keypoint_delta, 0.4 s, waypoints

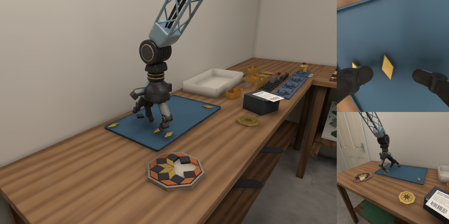R -53 406 809, -3 100 4, -55 -5 83, 58, tips 0 -41 166, 30 123 158, 0 40 167, -30 125 157. Camera 445, -1 41 91, 100 2 0

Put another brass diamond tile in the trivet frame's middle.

R503500498493500493514501505t500500499i500502499m500500500r500501500
